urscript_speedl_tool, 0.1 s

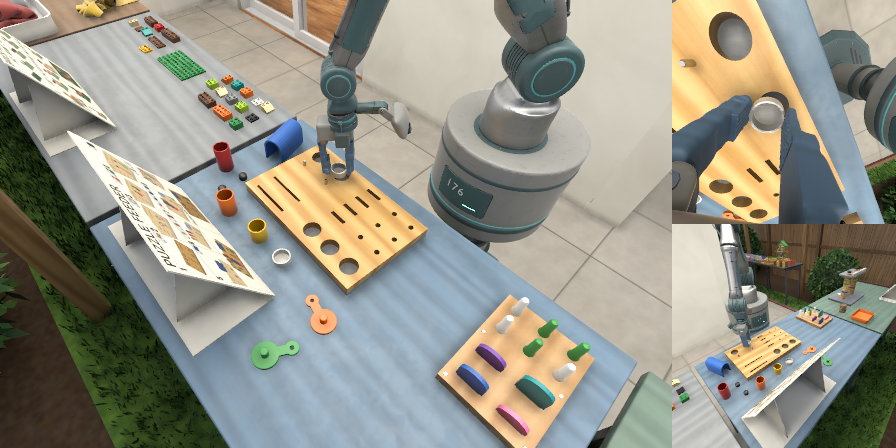R 36 669 720, 10 99 -3, 99 -10 -8, 41. Base. Camera 729, 1 78 63, 100 -1 0

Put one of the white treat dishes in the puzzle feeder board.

speedl(in_tool([0.028, 0.028, 0.007, 0.07, 0.00, 0.08]), a=5)
rq_move(156)
set_base([0.000, 0.000, 0.00])
